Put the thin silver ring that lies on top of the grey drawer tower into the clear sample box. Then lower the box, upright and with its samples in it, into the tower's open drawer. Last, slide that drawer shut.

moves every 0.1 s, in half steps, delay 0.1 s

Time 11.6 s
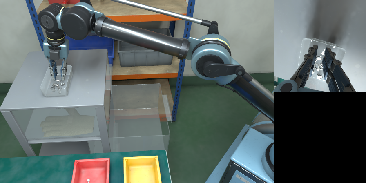C543 R415646437483599501598516506022

hold
hold
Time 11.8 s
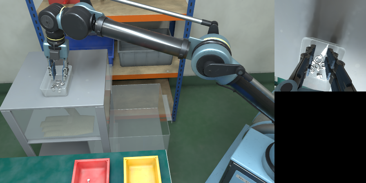C543 R415646437483599501598516506034

R501496502
R501486502
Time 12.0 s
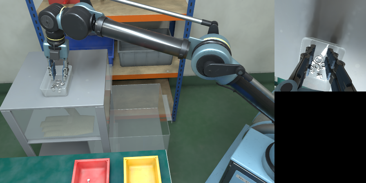C543 R415646437483599501598516506034

R501472502
R503454496503500501500
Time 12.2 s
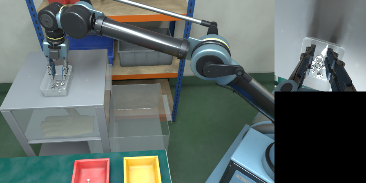C543 R415645437484599501598516506034

R505446488
R507458474503500501500
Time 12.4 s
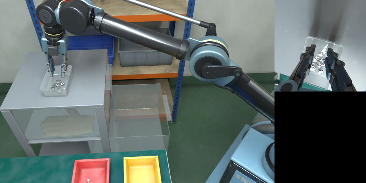C543 R415640437483599502598516507034

R505478466501502497500
R505490466
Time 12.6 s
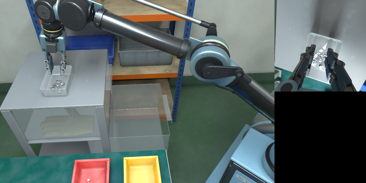C543 R416636434483599503598516507034

R505494478501500497500
R504496491
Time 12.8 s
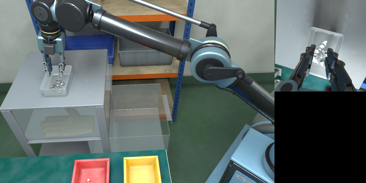C543 R416635430485599503599515506034

hold
R503498501
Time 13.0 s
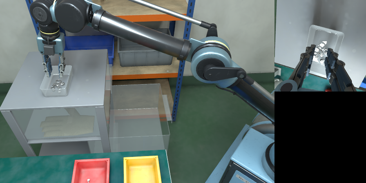C543 R416635429485599504599515506034

hold
R503498501500500500540
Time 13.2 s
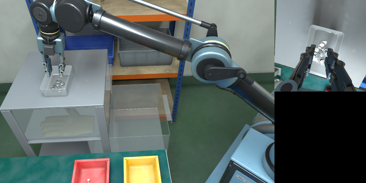C543 R416635429485599503599515506034

R501498502500500500540
R501498502500500500540
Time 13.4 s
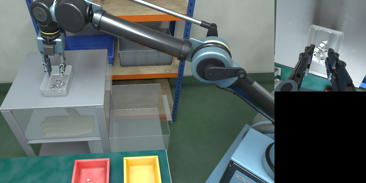C543 R416635429485599504599514506047

R501498502500500500540
R503498501500500500540
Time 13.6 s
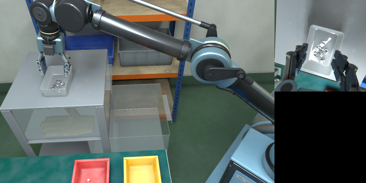C543 R416635429485599504599514506079

R503498501500500500533
hold
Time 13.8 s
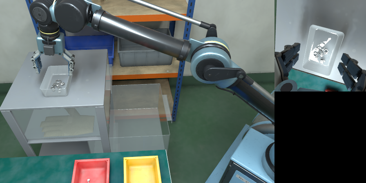C543 R416635429485599504599514506118

hold
hold
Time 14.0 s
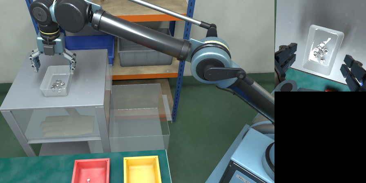C543 R416635429485599504599514506120

hold
R501500502
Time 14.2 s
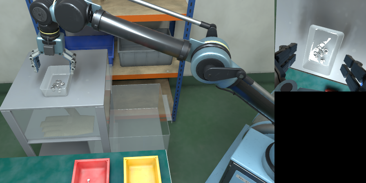C543 R416635429485599504599514506120

R501508502499500498500
R501518502
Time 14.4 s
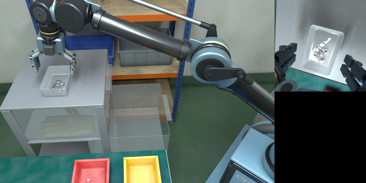C543 R416635429486599504599514506120

R499532503498502496500
R496540502497502495500
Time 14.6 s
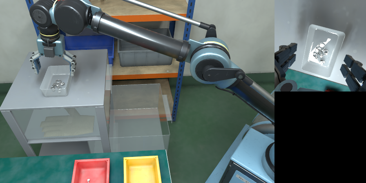C543 R416638429486599503599513506120

R495542503497502495500
R499534503
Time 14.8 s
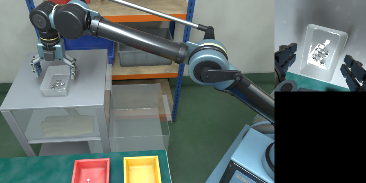C543 R415643429489599502599511505120

R499524503498500496500
R499516503
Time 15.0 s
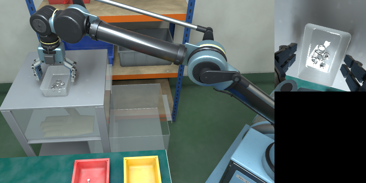C543 R415646429489599502599511505120

hold
R503502501
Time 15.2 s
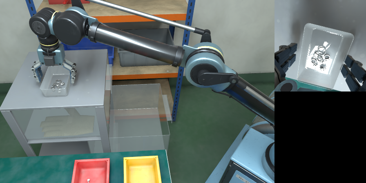C543 R415648429490600502599509505120

hold
hold
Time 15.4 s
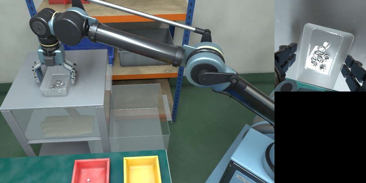C543 R415648429491600502599509505120

R501496502500502500470
hold
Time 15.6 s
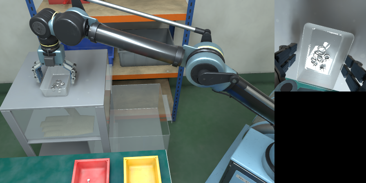C543 R415648429491600502599509505120

R503498501500500500500
hold
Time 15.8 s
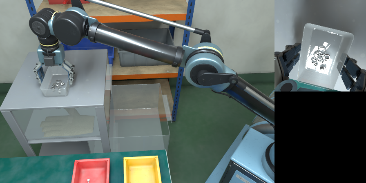C543 R415648429491600502599509504099

hold
hold
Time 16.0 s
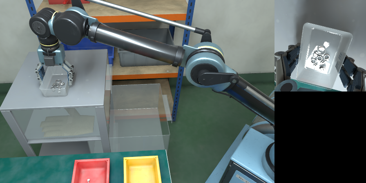C543 R415648429491600502599509504098

hold
hold
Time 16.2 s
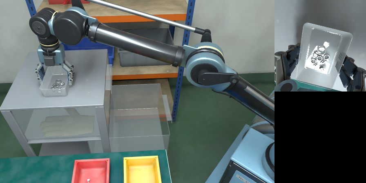C543 R415648429491600502599509504098

R506488504
R513472504
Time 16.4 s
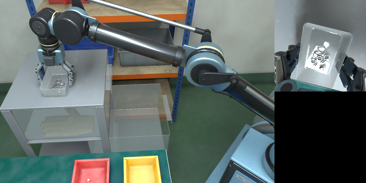C543 R415647429491600502599509504098

R531458509
R548456512
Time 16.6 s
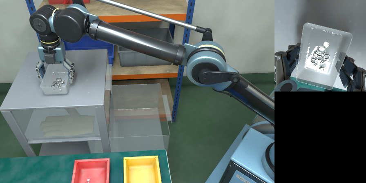C543 R416644430491600502599509504098

R566468516
R578484517
